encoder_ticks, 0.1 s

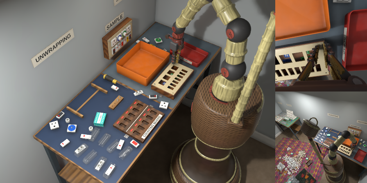R joints 44 10 41 103 1 26 164, 367 -318 65, 0 0 -100, -47 -88 0, 15. Torso joints 257. Base. Camera 248 1228 1474, 16 -64 -75, -97 -24 0
2545,2160,2517,3215,2055,2345,3911,15,257,0,0,2048

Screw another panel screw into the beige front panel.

2544,2159,2517,3215,2051,2344,3770,15,257,0,0,2048
